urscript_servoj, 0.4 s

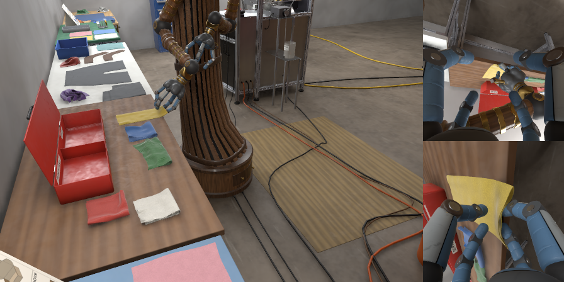R joints -1 -41 26 111 -26 -86 -26, 41 -596 881, -41 -56 -72, 87 -1 -49, 35, tips 0 -28 179, 27 0 179, 0 27 179, -27 0 179. L joints -32 -20 -45 126 5 -80 -76, 56 -262 1049, -13 -58 -81, 81 41 -42, 99, tips 0 60 179, 59 0 179, 0 -59 179, -60 0 179. Torso joints 622. Base. Camera 1195 -1753 1599, -50 70 -51, 83 56 -3
servoj([-0.0098, -0.7189, 0.4604, 1.9375, -0.4452, -1.4972, -0.4470]) # right
rq_move(209) # right
set_thumb([0.000, -0.028, 0.179]) # right
set_index([0.027, 0.000, 0.179]) # right
set_middle([0.000, 0.027, 0.179]) # right
set_ring([-0.027, 0.000, 0.179]) # right
servoj([-0.5516, -0.3421, -0.7806, 2.1919, 0.0789, -1.3925, -1.3292]) # left
rq_move(125) # left
set_thumb([0.000, 0.060, 0.179]) # left
set_index([0.059, 0.000, 0.179]) # left
set_middle([0.000, -0.059, 0.179]) # left
set_ring([-0.060, 0.000, 0.179]) # left
set_torso([0.622])
set_base([0.000, 0.000, 0.0000])

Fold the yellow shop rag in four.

servoj([-0.0087, -0.7192, 0.4626, 1.9397, -0.4350, -1.4944, -0.4515]) # right
rq_move(227) # right
set_thumb([0.000, -0.020, 0.179]) # right
set_index([0.020, 0.000, 0.179]) # right
set_middle([0.000, 0.019, 0.179]) # right
set_ring([-0.019, 0.000, 0.179]) # right
set_index([0.060, 0.000, 0.179]) # left
set_middle([0.000, -0.060, 0.179]) # left
